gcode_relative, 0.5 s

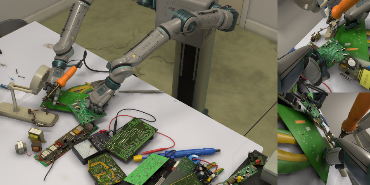R 717 -298 732, 36 -13 -92, 82 51 25, 0, tips 23 72 97, 24 141 92, 5 28 75, -8 26 69, -18 29 64. L 709 -68 772, -6 -5 -100, -89 46 3, 0, tips 18 -33 105, 19 -61 105, 7 -33 70, -8 -28 64, -17 -31 57. Camera 1814 751 2033, -66 -38 -65, -50 86 1

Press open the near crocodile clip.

T1 G91 G1 X0.0 Y0.1 Z0.0 A0.0 B0.0 C0.0 S1.5
T1 M100 (thumb) -1.0 0.1 -6.8
T2 G91 G1 X0.0 Y0.1 Z0.0
